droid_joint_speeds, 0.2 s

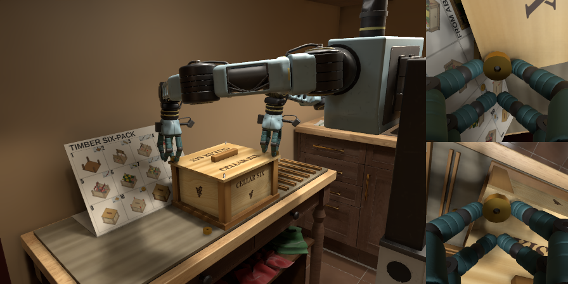R joints 60 13 -77 111 -121 102 157, 349 34 198, 8 3 -100, -40 92 0, 24, tips 18 -20 131, 19 20 131, -19 7 128, -19 -8 128. L joints 85 46 -95 74 -96 82 -165, 565 316 197, 2 8 -100, -97 24 0, 24, tips 19 20 131, 19 -20 131, -19 -8 128, -19 8 128. Torso joints 858. Base. Camera -273 914 533, 69 -67 -27, -70 -71 -3

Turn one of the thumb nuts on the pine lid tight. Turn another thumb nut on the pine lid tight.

[0.10, 0.03, -0.08, 0.01, 0.12, -0.13, -0.80, 0.70, 0.000, -0.025, 0.000, 0.000, 0.024, 0.001, 0.000, 0.037, 0.006, 0.000, -0.037, 0.006, -0.01, -0.02, 0.02, -0.02, 0.02, 0.09, 0.87, 0.70, 0.000, 0.025, 0.001, 0.000, -0.026, 0.001, 0.000, -0.036, 0.006, 0.000, 0.036, 0.006, 0.000, 0.000, 0.000, 0.00]
